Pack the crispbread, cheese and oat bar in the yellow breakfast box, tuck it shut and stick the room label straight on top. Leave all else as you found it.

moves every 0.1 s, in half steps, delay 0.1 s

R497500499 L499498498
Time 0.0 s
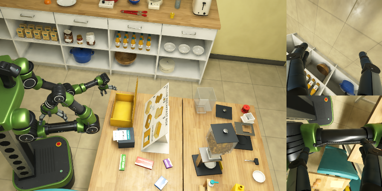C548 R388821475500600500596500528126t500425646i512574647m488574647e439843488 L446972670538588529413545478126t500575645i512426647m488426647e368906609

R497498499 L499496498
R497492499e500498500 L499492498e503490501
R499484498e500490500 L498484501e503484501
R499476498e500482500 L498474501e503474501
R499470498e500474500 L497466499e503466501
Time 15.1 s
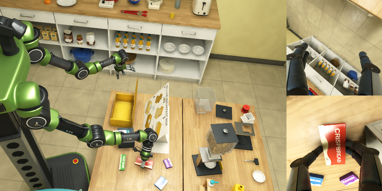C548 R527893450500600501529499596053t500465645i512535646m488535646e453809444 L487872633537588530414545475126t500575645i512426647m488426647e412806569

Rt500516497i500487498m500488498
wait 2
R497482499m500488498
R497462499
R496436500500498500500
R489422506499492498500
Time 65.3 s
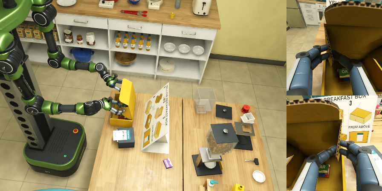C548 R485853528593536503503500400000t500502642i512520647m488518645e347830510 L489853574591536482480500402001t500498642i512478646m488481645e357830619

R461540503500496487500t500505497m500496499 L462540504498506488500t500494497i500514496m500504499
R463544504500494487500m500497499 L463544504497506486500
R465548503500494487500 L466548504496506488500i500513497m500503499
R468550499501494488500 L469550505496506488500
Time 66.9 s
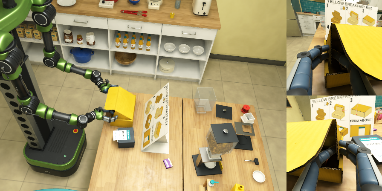C548 R474870526598518510510500401000t500502642i512518646m488519645e341830510 L478870577595518474473499404000t500498642i512481646m488481645e350830620

R498498496t500498500i500501500m500502500 L499500503t500502500i500499500m500499500
Rt500497500i500503500m500503500 L497498504t500503500i500497500m500497500
R489498497t500497499i500504500m500504500 L488496504t500503500i500496500m500496500
R475494500t500487501i500508500m500509501 L473494505t500510501i500495500m500494500
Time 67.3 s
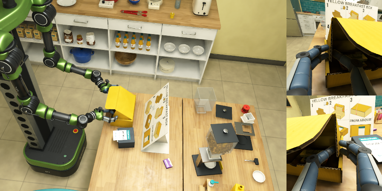C548 R474870526598518510510500401006t500499643i512521646m488522646e340830510 L478870578595519474473499404006t500501642i512477646m488478645e350830620

R455490501t500475502i500514500m500515501 L455488508500502500500t500516502i500495500m500495501
R437484504500500500500t500477502i500511500m500511500 L439482517t500515502i500498500m500499501
R418472503501496506500t500485501i500504500m500504500 L446470540495506503500t500510502i500501501m500502501
R405452500502492517500t500493500i500498500m500498500 L469452570487512509500t500505501i500504500m500505500
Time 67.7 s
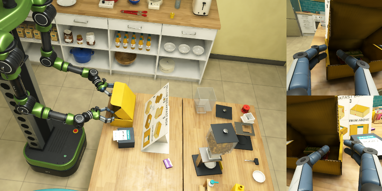C548 R465868526598519511511500401042t500474645i512533646m488534646e331830511 L470868580594519472472499404026t500517645i512474646m488475646e341829621

R404432499502488526500t500497500i500495500m500495500 L508432588483520518500i500506500m500506500
R417414501503484535500m500495500 L546416591481524528500i500506500
R438404508502484542500 L579402572482528539500t500501500
R466398518497484547500 L602394543487532548500
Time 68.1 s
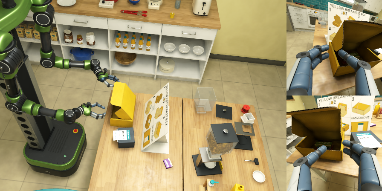C548 R451856526592535519518505402040t500472645i512528646m488529646e319828514 L474855593587527458461484409022t500519645i512480646m488481646e349830618

R494396531494486548500 L615396507494534557500
R517396541491488548500 L619404473505532565500
R536400551490494550500 L613426440515530571500
R552404561489498551500 L600456411529524575500
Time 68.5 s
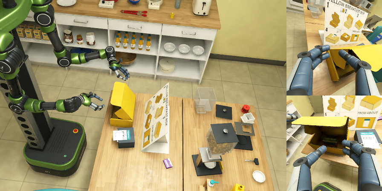C548 R452840533577559523524506403040t500471645i512528646m488528646e330830511 L493841591563554444453469417022t500520645i512481646m488481646e381827623

R569414570489504556500 L577490389540518576500
R585424579487512561500 L553520374550512573500
R594444584484520563500 L534542371553506567500
R597468580484526563500 L518552375555502557500
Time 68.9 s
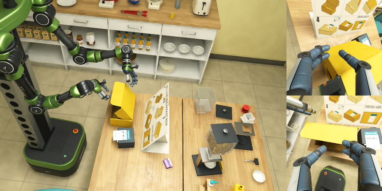C548 R465829545554583514517506402040t500471645i512528646m488528646e363827513 L504844572529586457459471414022t500520645i512481646m488481646e410815616

R585488571485526553500 L506550392551498545500
R565500554488522542500 L498540415544498531500
R539504536492516527500 L494526442530498518500
R519502519
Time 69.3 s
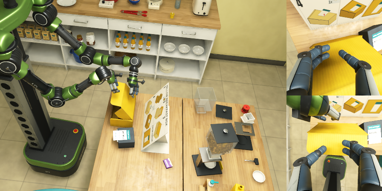C548 R477828554531595502503501400040t500471645i512528646m488528646e385817520 L505852557508598481465485408022t500520645i512481646m488481646e421803604

R505500509498504505500
hold
hold
hold
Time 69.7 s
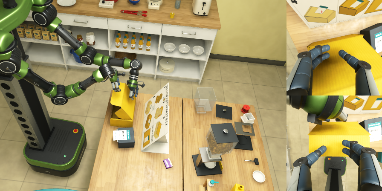C548 R477828555529596500501500400040t500471645i512528646m488528646e387816521 L504852556507598484465487407022t500520645i512481646m488481646e422802603

hold
hold
L497498499
R497498499
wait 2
R488510499501498497500 L487502484500498500500
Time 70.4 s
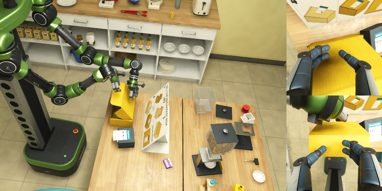C548 R478828555529596500501500400040t500471645i512528646m488528646e387816521 L505853556507598484465487407022t500520645i512481646m488481646e422802603

R478522501501496493500 L476506472
R468532499500496491500 L466508461
R463538499500494487500 L462508459502498499500
R455560501502490470500 L464508471
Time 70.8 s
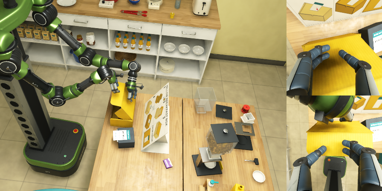C548 R474833555533594501503500400040t500471645i512528646m488528646e381820520 L501854551508598484466488407022t500520645i512481646m488481646e419805601

R452580503503486451500 L469508485
R449594502506484434500 L470510495
R455596501507484424500 L470510500
R465592498511484417500 L471512502
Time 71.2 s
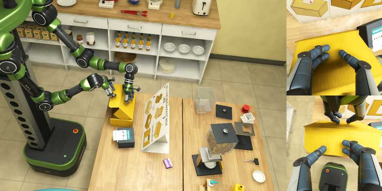C548 R467847556560579508512501401040t500471645i512528646m488528646e356829515 L496856549508599485466488407022t500520645i512481646m488481646e415808600

R475586495512486417500 L476514501
R489576492514490420500m500500501 L480512501
R497566490514494425500 L483512502
R506558490513498430500m500501501 L486512503
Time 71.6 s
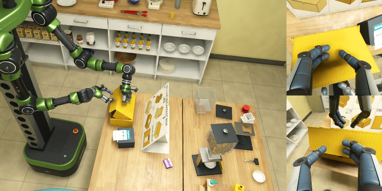C548 R465859557590540520521501402039t500471645i512528646m488527646e336830510 L492858549508598485466488407022t500520645i512481646m488481646e412811601

R511552490512500433500 L488510502m500500501
R512542489511502444500 L489508501
R512530489508504455500m500502501 L489506501
R510526493506504469500 L489508501
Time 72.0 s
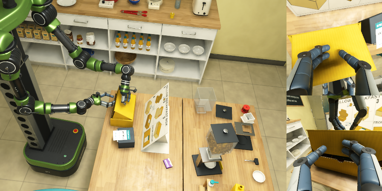C548 R467865556597513521521500402038t500471645i512527646m488525646e336830510 L491859549508598485466488407022t500520645i512481646m488481647e410812601

R504526495505502479500m500504501 L488512502
R499526498m500505502 L487514500
R495524498i500502501m500506501 L487514500
R484512499i500503501m500507501 L487512500
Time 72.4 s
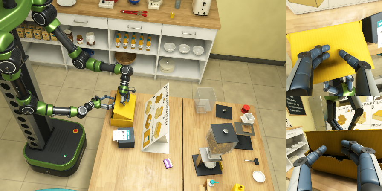C548 R466869555598504520520500402037t500471645i512526646m488525646e339830511 L489861549508598485466488407022t500520645i512481646m488481647e409813602

R471498502i500504501m500507501 L489510501
R456486503499500498500i500504501 L489512501
R446478501i500501500 L488514502
R441482479483502493500i500499500m500501500 L485518501
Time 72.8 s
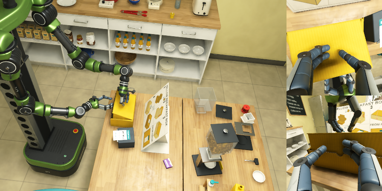C548 R460869555598504520520500402042t500471645i512529647m488531647e333830509 L488863549508599485466488407022t500520645i512481646m488481647e408814602

R445488448464504487500m500497500 L485522501
R459498413441506482500 L485526501m500499500
R477506388425508478500 L487528500
R493514372415508480500 L488530502
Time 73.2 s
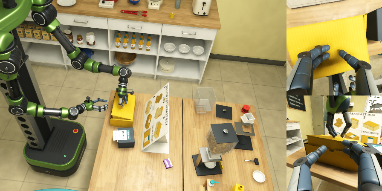C548 R453868543599500517516471406040t500471645i512528647m488529647e322829509 L486867549508599485466488407022t500520645i512481646m488482646e406815602

R503520365409508482500 L489528501
R510522361406508489500 L492524502
R514524359405506491500 L494520501
R518524359405504496500 L496514500m500498501
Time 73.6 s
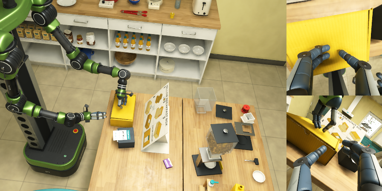C548 R455871521599499514509427432040t500471645i512528647m488529647e321829513 L485871550508599485466488407022t500520645i512481646m488482646e405816603

R520524358406504502500 L498512501
R521522364410502505500 L498508501
R521520373416500508500
R519516395430500510500
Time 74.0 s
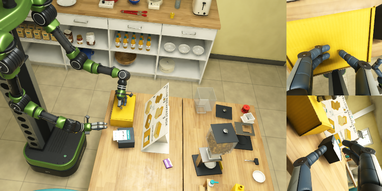C548 R458875499599506513509403477040t500471645i512528647m488528647e326829515 L485872550508599485466488407022t500520645i512481646m488482646e405816603

R515512422447500510500 Lm500497502
R509506452467500506500
R506502477
R502500490 Lm500496502
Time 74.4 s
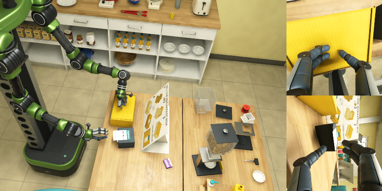C548 R460877489598513511513401501040t500471645i512528647m488528647e330830514 L485872550508599485466488407021t500520645i512481646m488482646e405816603

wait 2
Lm500496503
R504500503t500504501i500495500m500493500 L498500501m500495503
R514502504 L498486501
R527504504t500505500i500495500m500493499 L504474512
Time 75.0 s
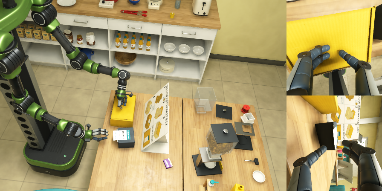C548 R460877488598513511513401501035t500473646i512526647m488525647e331830513 L485871550508599485466488407022t500520645i512481646m488482647e405816603

R540506506t500506500i500495500m500493499 L518462538
R547504507t500506500i500495500m500494500 L532460565m500501499
R547502507498500501500t500505500i500495500m500495500 L540472585m500503498
R544500506t500506500i500495500m500495500 L541484589500498500500
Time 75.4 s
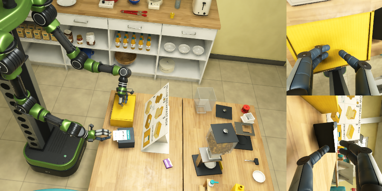C548 R467878489598513511513401501022t500480646i512520647m488518647e336830511 L488866556508599485466488407023t500520645i512481646m488479648e407815606

R540500506t500506500i500495500m500494500 L532494578
R530500505t500506500i500495500m500495500 L523496556
R517500502t500506500i500494500m500494500
R507498501t500506500i500494500m500494500 L505498513500500500500
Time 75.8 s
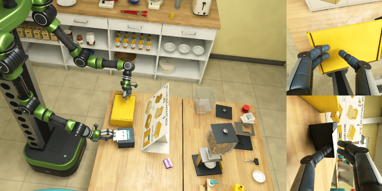C548 R473879490598514511514401502009t500487646i512514647m488512647e341830509 L493865568508598484467488406022t500520645i512481646m488481647e410814609

Rt500506500i500494500m500494500 L500498504
Rt500505500i500494500m500495500
Rt500501500i500494500m500499500
Rt500504498i500498499m500496498
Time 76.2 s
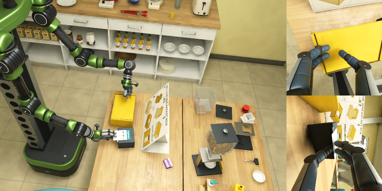C548 R474879490598514511514401502000t500492646i512508647m488507648e342830509 L494865569508598484467488406022t500520645i512481646m488481647e410814609

Rt500509495i500496497m500493496
Rt500512494i500494496m500490495
hold
Rt500510495i500493497
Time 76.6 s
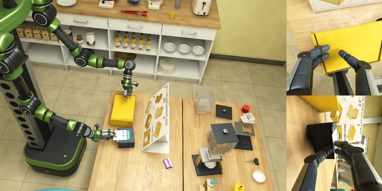C548 R474878490598514511514401502000t500494645i512507646m488507647e342830509 L494865569508599484467488406022t500520645i512481646m488481647e410814609

hold
hold
R491490500
R486476499
R474452498
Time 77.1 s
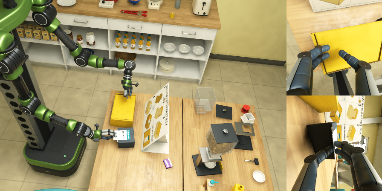C548 R474877490598514511514401502000t500494645i512507646m488506647e341830509 L494865569507599485467488406022t500520645i512481646m488481647e410814609

R465430498
R471416513504502498500
R480416535504504495500
R496422574508506494500
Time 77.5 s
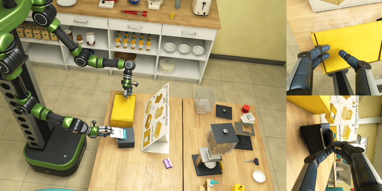C548 R469865491599513510513401500000t500494645i512507646m488506647e334830512 L494865569508599485467488406022t500520645i512481646m488481647e410814609

R510432608507508492500
R517446636507506492500
R520458650504506495500
R521476656500504500500
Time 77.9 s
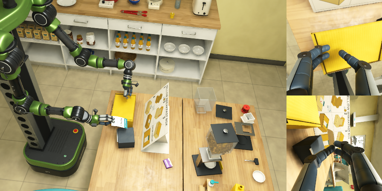C548 R471856511599510506510401496000t500494645i512507646m488506647e331830511 L494865569508599485467488406022t500520645i512481646m488481647e410814609

R522490658497506504500
R519508651496510509500
R515520639495516512500
R510524613496516509500
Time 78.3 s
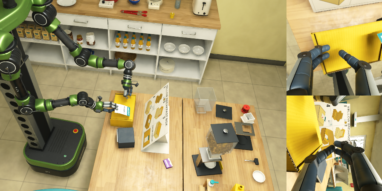C548 R475857536599514500514401498000t500494645i512507646m488506647e339830511 L494865569508599485467488406022t500520645i512481646m488481647e410814609

R506522585497514506500
R502516551497510504500t500508496
R499506528
hold
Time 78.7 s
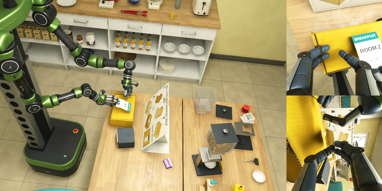C548 R476860547598517493517401499000t500494645i512507646m488506647e345830514 L494865569508598484467488406022t500520645i512481646m488481647e410814609

hold
hold
R501510502 L502496490
R503520505499502503500 L504492478
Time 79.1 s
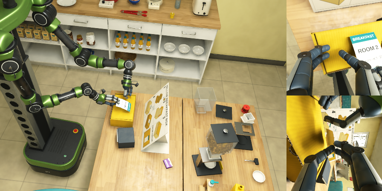C548 R476860547598517493517401499000t500494645i512507646m488506647e346830514 L494865568508598484467488406022t500520645i512481646m488481647e410813609

R500526504499502512500 L507490467
R496526505501502522500 L511488460
R492526502503502535500 L512488458
R491526500502500546500 L510490454
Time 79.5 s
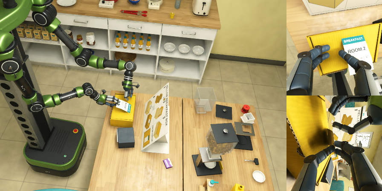C548 R476865548596527492527404498000t500494645i512507646m488506647e349830515 L496864563507599485467488406022t500520645i512481646m488481647e413811607

R496522500503500557500 L505494450
R500518500504500563500 L502496444
R503512501506500558500 L499500442
R504506500505500547500 L500504439
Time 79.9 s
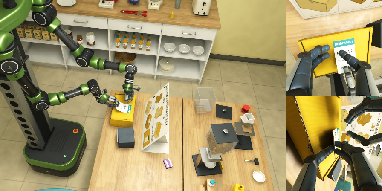C548 R476869548582556493556417497000t500494645i512507646m488506647e359828519 L497863554507599485467488406022t500520645i512481646m488481647e415809603

R502502499502500530500 L497512443
L496522450
L496530462
L494532472
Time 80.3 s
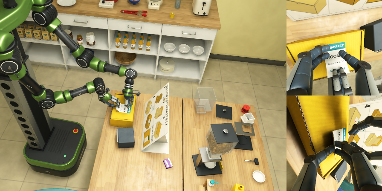C548 R476870548574567493566425496000t500494645i512507646m488506647e365826521 L497867545507599485467488406022t500520645i512481646m488481647e417806599

L495532482
L496528493
L498520496
L497514499
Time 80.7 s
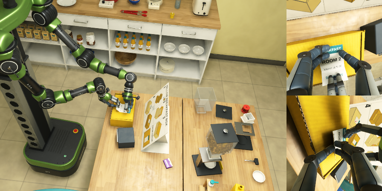C548 R476870548574567493567425496000t500494645i512507646m488506647e365826521 L497871543508599485467488406022t500520645i512481646m488482646e418805597

hold
hold
Lm500498502
hold
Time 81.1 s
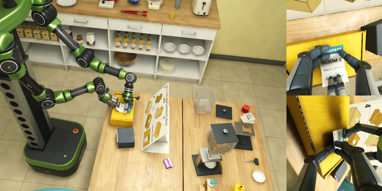C548 R476870548574567493566425496000t500494645i512507646m488506647e365826521 L497871543508599485467488406021t500520645i512481646m488483645e418805597

Lm500497503
hold
R500496500t500504498i500496498m500495498 Lm500496503
R504494500t500501500i500499500m500500501 Lm500495503
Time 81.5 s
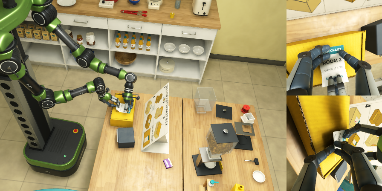C548 R476870548574567493567425496000t500494645i512507646m488506646e365826521 L497871543508599485467488406021t500520645i512481646m488483645e418805597

R506492499t500499500i500502500m500502500 L496510500
R506492499t500497500i500503500m500503500 Lm500494503
R500492500501500497500t500496500i500504500m500504500 Lm500494504
R491490500499500494500t500491500i500508500m500509500 Lm500493504
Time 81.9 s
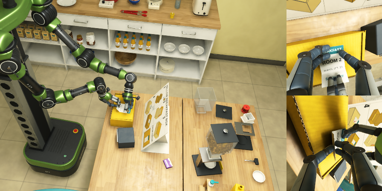C548 R477869548574566493566425496002t500491645i512510646m488509647e366825521 L497871543508599485467488406021t500520645i512481646m488483645e418805597

R485486501499500489500t500488500i500508500m500509500
R478484501499500485500t500489500 Lm500492504
R473482501500500482500
R471482502499500480500t500499500 Lm500491504
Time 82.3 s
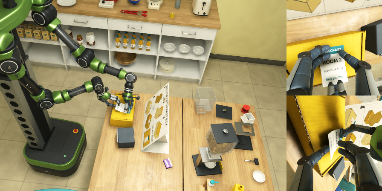C548 R474866548579561493561421496022t500478645i512517646m488517647e361827519 L497871543508599485467488406021t500520645i512481646m488484646e418805597

R471480502499500480500t500502500 Lm500490504
R467478502499500478500
R462478502499500478500 Lm500490504
R461478503499500478500 Lm500489504
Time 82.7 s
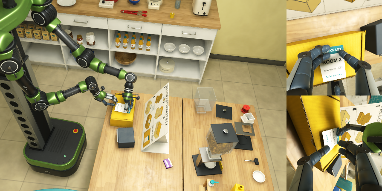C548 R469863548586551492551414497021t500480645i512518646m488518647e352829517 L497871543508599485467488406021t500520645i512481646m488483646e418805597

R467482502499500480500
Lm500488503
R491494500
hold
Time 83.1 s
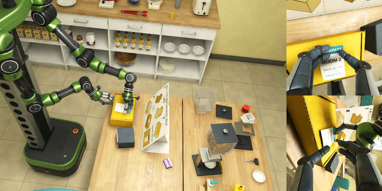C548 R465860548590544492544410497021t500480645i512518646m488518647e346830514 L497871543508599485467488406021t500520645i512481646m488482646e418804597

Lm500488504
hold
Lm500487504
hold
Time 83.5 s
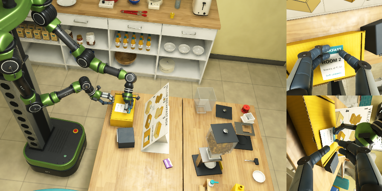C548 R465860548590543492543410497021t500480645i512518646m488518647e346830514 L497871543508599485467488406021t500520645i512481646m488482646e418805597

R500500500
R500502500
Lm500486504
Lm500486505
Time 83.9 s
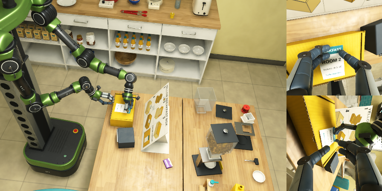C548 R465860548590543492543410497021t500480645i512518646m488518647e346830514 L497871543508599485467488406021t500520645i512481646m488482646e418805597

hold
hold
R486496494 L495502503
R468492487500500496500 L488494504m500485504
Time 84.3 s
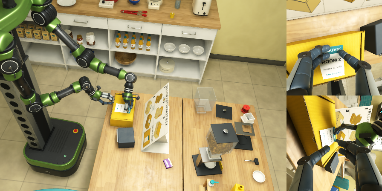C548 R465860548590543492543410497021t500480645i512518646m488518647e345830514 L497871543508599485467488406022t500520645i512481646m488482647e418805597

R443486478499498494500 L478490505
R422480471500498491500 L466490504
R410476466501498488500 L457496505m500492501
R407476465500500487500 L454504504m500498500
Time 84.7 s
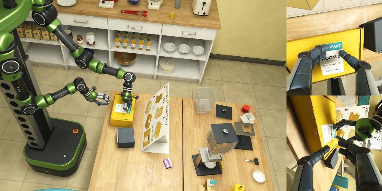C548 R454858544591540493540408497021t500480645i512518646m488518647e334830508 L493870543508599485467488406028t500520645i512481646m488469650e413809598

R419478471501500488500 L465514503m500504499
R438484476500500491500 L477520503m500508498
R463490486 L488520502m500509498
Lm500509498
